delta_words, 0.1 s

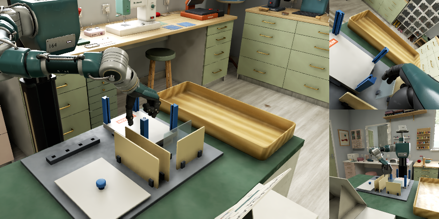R -60 476 828, -1 100 -2, 72 2 70, 70, tips 15 6 124, 23 92 126, 6 91 125, -10 40 66, -21 39 59. Base. Camera 650, 1 47 88, 100 -3 0

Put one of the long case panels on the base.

R left 12 down 7 near 55 tipaway 1 ccw 1 close 22t500514500i500489500m500488500r500500500l500500499 B500500500
